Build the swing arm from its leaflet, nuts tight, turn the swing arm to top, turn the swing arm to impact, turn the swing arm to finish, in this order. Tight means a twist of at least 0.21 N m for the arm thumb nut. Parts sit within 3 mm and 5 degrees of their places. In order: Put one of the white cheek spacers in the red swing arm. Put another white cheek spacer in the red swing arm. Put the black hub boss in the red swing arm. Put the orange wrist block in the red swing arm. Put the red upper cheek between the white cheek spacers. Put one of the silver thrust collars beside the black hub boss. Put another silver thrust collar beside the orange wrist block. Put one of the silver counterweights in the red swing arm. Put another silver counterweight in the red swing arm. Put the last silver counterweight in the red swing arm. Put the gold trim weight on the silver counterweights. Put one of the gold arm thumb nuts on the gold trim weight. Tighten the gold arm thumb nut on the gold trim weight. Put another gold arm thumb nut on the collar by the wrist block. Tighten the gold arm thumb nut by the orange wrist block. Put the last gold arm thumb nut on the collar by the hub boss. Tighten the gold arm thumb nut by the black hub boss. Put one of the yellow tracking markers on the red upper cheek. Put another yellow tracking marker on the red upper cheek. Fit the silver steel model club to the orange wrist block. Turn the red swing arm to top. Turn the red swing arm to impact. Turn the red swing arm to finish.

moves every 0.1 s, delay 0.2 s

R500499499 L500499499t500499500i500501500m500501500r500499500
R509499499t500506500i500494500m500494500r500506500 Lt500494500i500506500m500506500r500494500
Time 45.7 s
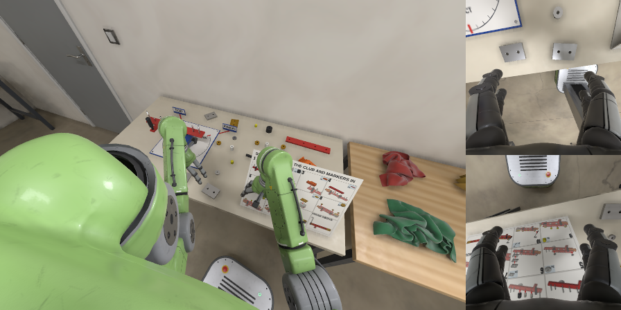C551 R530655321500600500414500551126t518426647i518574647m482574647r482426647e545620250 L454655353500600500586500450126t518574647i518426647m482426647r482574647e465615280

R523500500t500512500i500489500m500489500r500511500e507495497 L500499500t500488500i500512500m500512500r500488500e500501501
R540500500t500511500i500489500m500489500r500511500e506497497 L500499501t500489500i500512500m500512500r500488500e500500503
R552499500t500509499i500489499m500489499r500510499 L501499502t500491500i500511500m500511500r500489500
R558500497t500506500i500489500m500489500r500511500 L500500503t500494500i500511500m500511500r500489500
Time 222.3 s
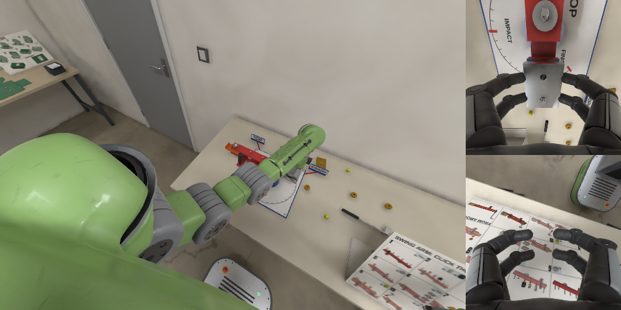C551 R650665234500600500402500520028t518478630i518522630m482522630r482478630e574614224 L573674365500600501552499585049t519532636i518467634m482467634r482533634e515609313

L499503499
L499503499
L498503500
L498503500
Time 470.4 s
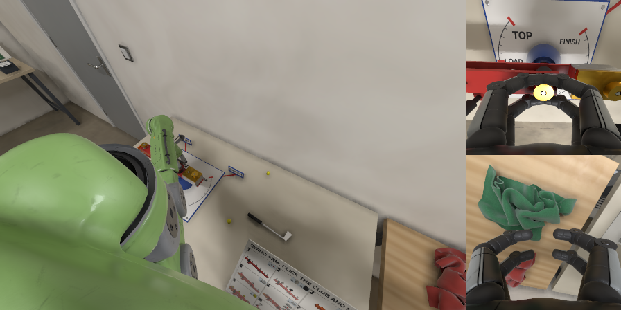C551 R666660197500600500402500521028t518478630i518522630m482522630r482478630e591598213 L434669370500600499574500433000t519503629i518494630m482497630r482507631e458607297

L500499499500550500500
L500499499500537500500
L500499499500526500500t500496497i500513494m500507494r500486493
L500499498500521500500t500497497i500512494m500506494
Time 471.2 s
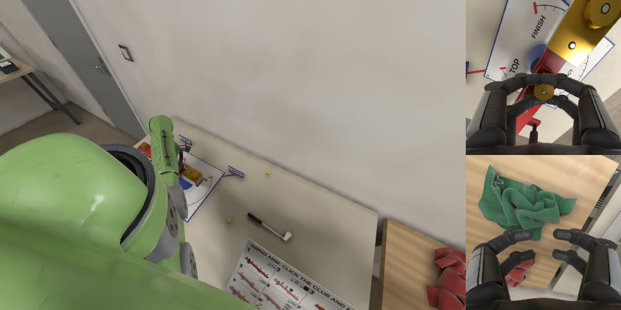C551 R666660197500600500402500521028t518478630i518522630m482522630r482478630e591598213 L434669370500600500494500400000t520501630i518491631m482499631r482509632e458610297

L499500497500519500500i500513493m500507494r500487493
L499499498500519500500
L499499499500519500500t499494495i500514491m500510492r500485491
L499499499500518500500t499489491i500524484m500519485r500476484
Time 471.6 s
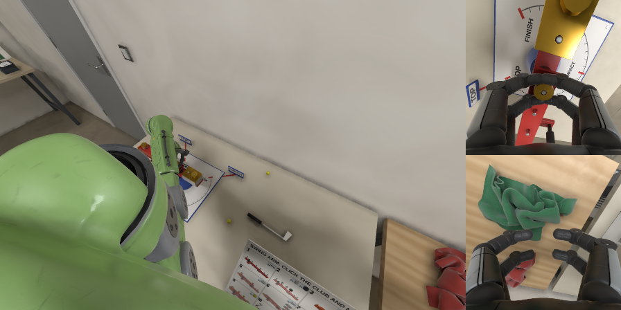C551 R666660197500600500402500521028t518478630i518522630m482522630r482478630e591598213 L434669370500600499465499406000t519503630i518493631m482498631r482507631e457611298

L499499499500524500500
L499499499500538499500i500524484
L499500499500544499500t500490490i500525484m500518484r500474483
L499500499500492500500t499503500i500504499m500496499r500496499
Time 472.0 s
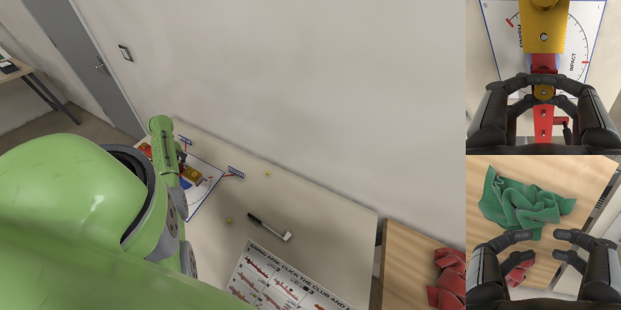C551 R666660197500600500402500521028t518478630i518522630m482522630r482478630e591598212 L434669370499600499441499419000t519501630i518492631m482500631r482508632e457612298

hold
hold
Lt500487489i500526482m500522483r500474482
Li500527482
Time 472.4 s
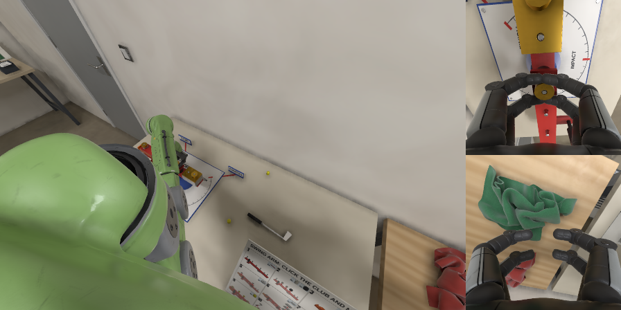C551 R666660197500600500402500521028t518478630i518522630m482522630r482478630e591598213 L434669371499600499441499420000t519504631i518492632m482496631r482507632e457612298

L499500498500502500500t499487490
L499499498500504500500m500522484r500476483
L499500498500506500500
hold
hold
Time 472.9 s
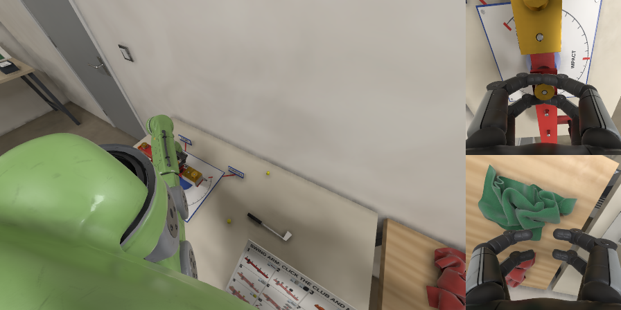C551 R666660196500600500402500521028t518478630i518522630m482522630r482478630e591598212 L434669370499600499437499422000t519503631i518493632m482497631r482506632e457612297

hold
L498500498500506500500
L498500498500510500500
L498500499500508500500t500500499i500505498m500501499r500496498
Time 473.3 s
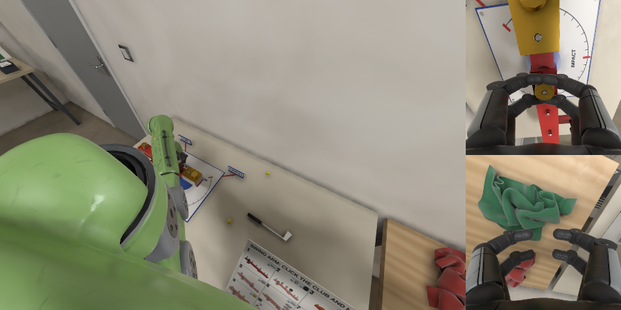C551 R666660197500600500402500521028t518478630i518522630m482522630r482478630e591598212 L434669371499600500436499423000t519503631i518493632m482497631r482506632e457612298

Lt500502500i500504499m500499499r500497499
Li500504498r500496498
L498500498t499487490i500527481m500522483r500473481
L498500498500502499500
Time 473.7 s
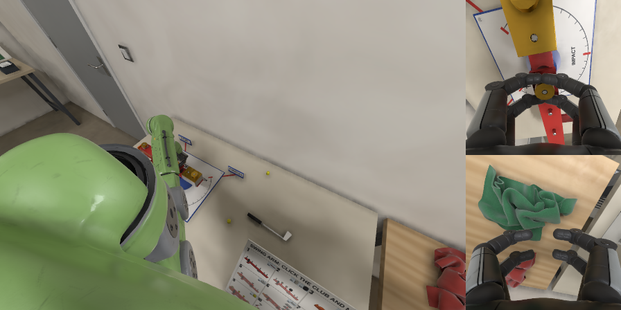C551 R666660197500600500402500521028t518478630i518522630m482522630r482478630e590598213 L434668371499600500431499428000t519503631i518491633m482494632r482508633e457613298

L498500498500504499500r500475482
L498500498500506500500
L497500498499505500500
hold
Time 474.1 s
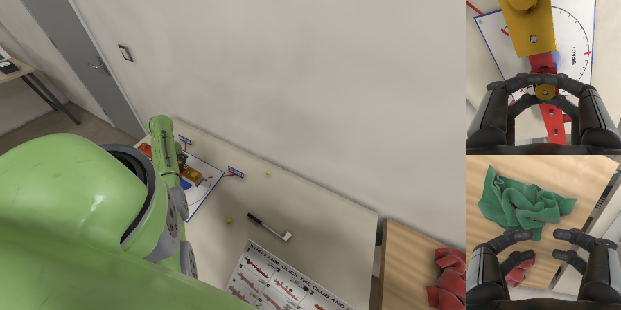C551 R666660196500600500402500521028t518478630i518522630m482522630r482478630e591598212 L434669370499600500429500430000t519503631i518493632m482496631r482505632e457613297

hold
hold
L497500498500504500500
L497500498500507500500
hold
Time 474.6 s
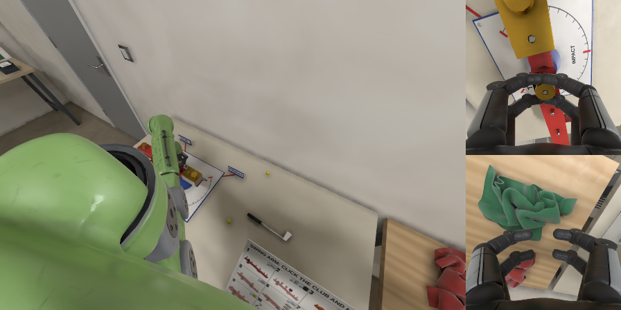C551 R666660196500600500402500521028t518478630i518522630m482522630r482478630e590598212 L434668371499600499427499432000t519502631i518493632m482496632r482505632e457613298

hold
Li500526482
hold
L497500498500502499500
L497500498500506499500
L497500498500509499500
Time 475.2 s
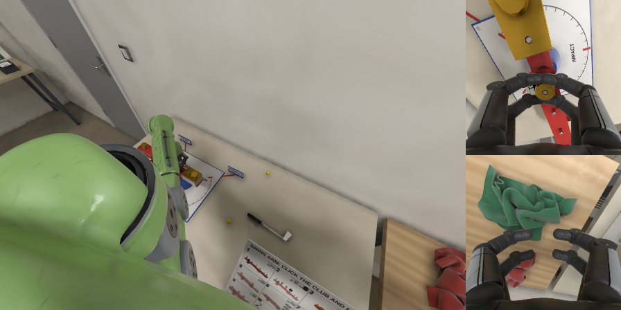C551 R666660196500600500402500521028t518478630i518522630m482522630r482478630e590598212 L434668371499600499423499436000t519502631i518493632m482497632r482505632e457613298

L497500498500507500500
Lt499502500i500504499m500499499r500499499
Li500504498
hold
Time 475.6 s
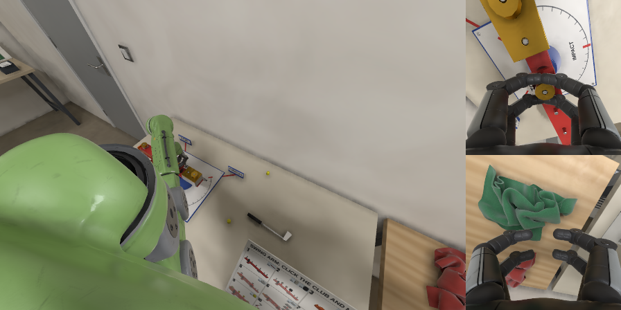C551 R666660196500600500402500521028t518478630i518522630m482522630r482478630e590598212 L434668371499600500419499442000t519502631i518492632m482497632r482505632e457613298

hold
L497500499500504499500t499501499i500507496m500502498r500495497
L497500499500507499500t499500498i500509495m500504497r500494496
Lt499499498i500511494m500506496r500491495
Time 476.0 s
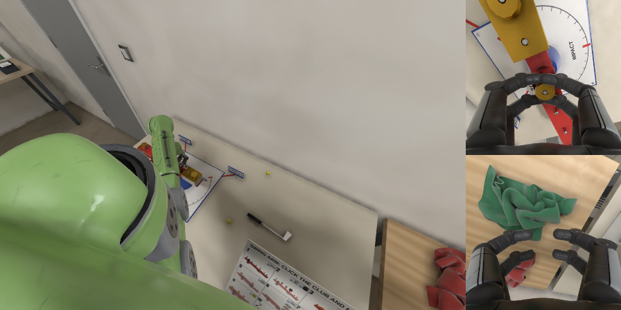C551 R666660196500600500402500521028t518478630i518522630m482522630r482478630e590598212 L434668371499600500418499443000t519502631i518491633m482496631r482507632e457613297

Lt499498497i500513493m500507495r500489494
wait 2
L497500499500504500500
L497500499499507500500
hold
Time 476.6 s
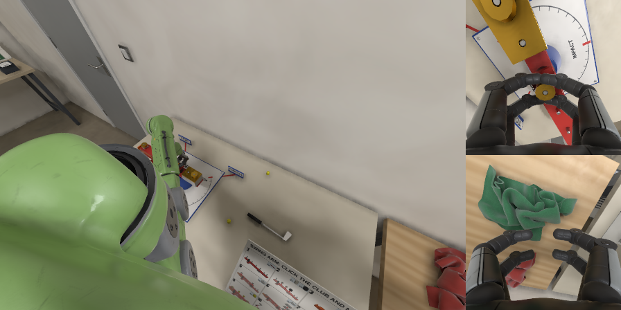C551 R666660197500600500402500521028t518478630i518522630m482522630r482478630e590598213 L434669371500600500415500447000t519502630i518491633m482497631r482507632e457614298

hold
L497500499500504500500
L497500499500507500500
hold
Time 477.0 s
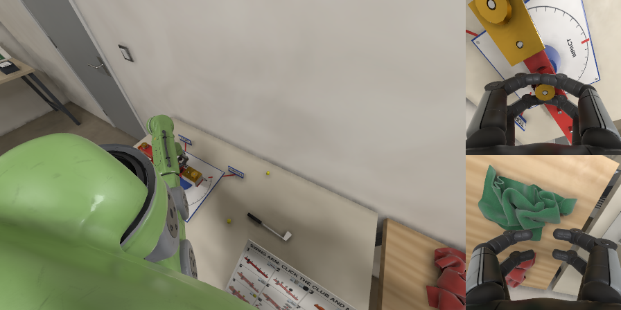C551 R666660197500600500402500521028t518478630i518522630m482522630r482478630e590598213 L434669371499600499413499451000t519502630i518491633m482497631r482507632e457614298

hold
Lt499492494i500517489m500513491r500484490
hold
L499499500500502500500
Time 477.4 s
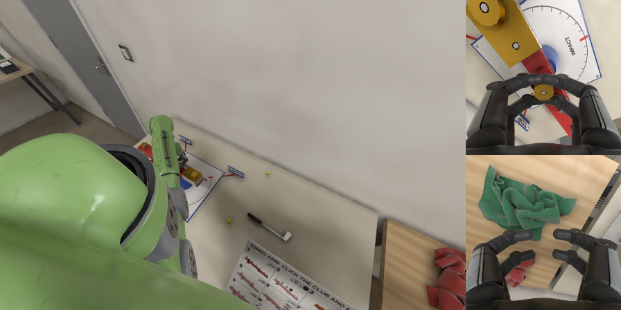C551 R666660197500600500402500521028t518478630i518522630m482522630r482478630e591598213 L434669370499600499410499456000t519503630i518494631m482496631r482506631e457614298

L499499500500504499500i500514491m500512492r500486491
L499499500500506499500
L498499500500507500500t500494495i500513492r500486492
L499499500500508500500t500495496i500512493m500509494r500488493
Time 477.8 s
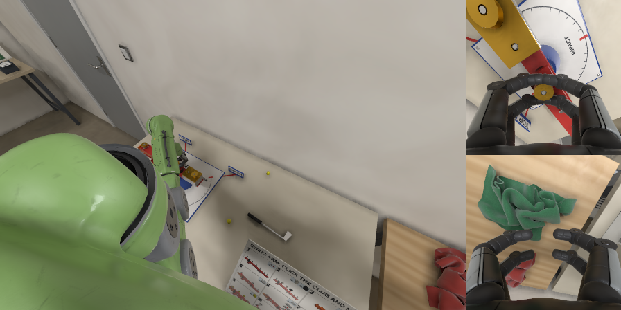C551 R666660197500600500402500521028t518478630i518522630m482522630r482478630e591598213 L434669370500600499409499460000t519503631i518494631m482497631r482506631e457614298

Lt500484486i500529477m500526478r500470477
hold
hold
Li500530477m500526477
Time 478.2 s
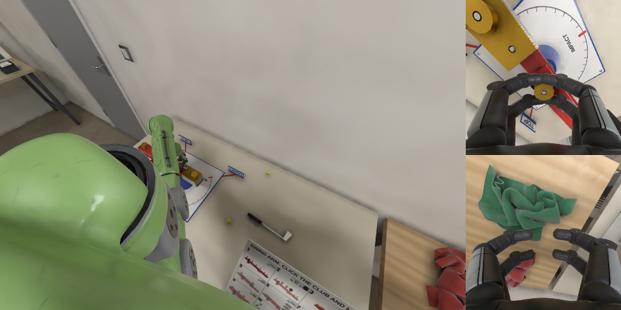C551 R666660197500600500402500521028t518478630i518522630m482522630r482478630e591598213 L434669371499600499406499465000t519502631i518494631m482498631r482507631e457614298

L498500499500501500500
L498500499500504500500
L498500499500506500500t499484485i500529476
L498500499500505500500r500469475
Lm500525476
hold
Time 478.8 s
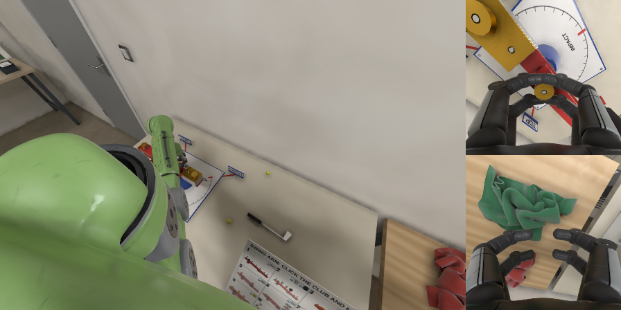C551 R666660197500600500402500521028t518478630i518522630m482522630r482478630e590598213 L434668371499600500405499469000t519502631i518494632m482499632r482507632e457614298

hold
L498500500499504499500
L498500500499507499500
hold
L498500499500503500500
